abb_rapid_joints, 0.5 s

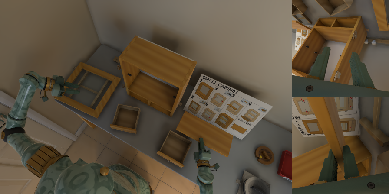R joints 10 56 -29 101 -35 0 3, 539 -305 126, 88 42 -22, -25 1 -97, 12. L joints -8 63 43 115 138 -102 17, 395 407 334, 49 -58 -65, 58 77 -25, 36. Torso joints 358. Base. Camera 207 -136 1181, 36 21 -91, 50 -86 -1
T_ROB_R: MoveAbsJ [10.0,55.9,-28.7,101.3,-34.9,-0.4,2.9], vmax, fine, tool0;
T_ROB_R: g_MoveTo 11.7;
T_ROB_L: MoveAbsJ [-7.7,63.2,43.0,115.0,137.8,-102.5,16.8], vmax, fine, tool0;
T_ROB_L: g_MoveTo 36.3;
Set_torso [358.0];
Set_base [0.0,0.0,0.0];

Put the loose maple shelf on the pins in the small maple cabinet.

T_ROB_R: MoveAbsJ [-19.9,45.3,-6.6,122.4,-41.0,-0.5,-4.2], vmax, fine, tool0;
T_ROB_R: g_MoveTo 1.2;
Set_base [0.1,0.0,0.0];
